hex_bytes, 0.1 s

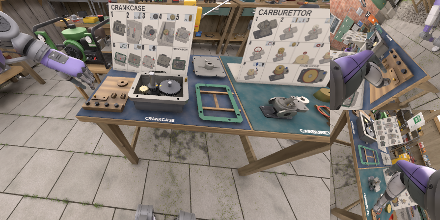R 413 110 109, 35 91 23, -54 0 84, 96, tips 15 -12 123, 21 106 124, 4 106 125, -13 107 122. L -305 280 347, 4 98 20, -100 2 8, 10, tips 15 -30 124, 15 -65 126, 6 -44 74, -10 -40 66. Base. Camera 352, 0 77 63, 100 0 0

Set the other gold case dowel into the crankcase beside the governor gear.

80080080080080080000080080080080080080080080080080080080080A803831800800800E69800800800800800800800800800800800800800800800
